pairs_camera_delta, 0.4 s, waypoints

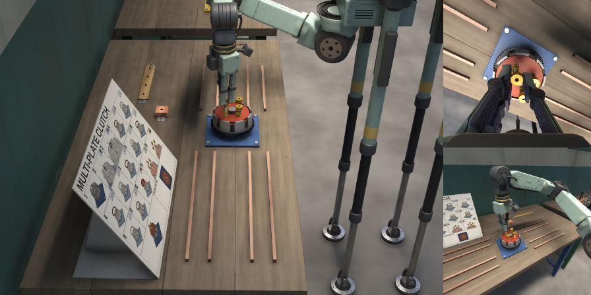R 8 -146 1713, 1 80 60, -46 -54 71, 16. Base. Camera 1052, -1 -80 -60

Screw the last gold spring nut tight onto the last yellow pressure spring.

position x=+3 y=+3 z=+0 rotation rx=+0.0 ry=-1.5 rz=-1.1 grip=-7 | base forward=+0 left=+0 turn_left=+0.0
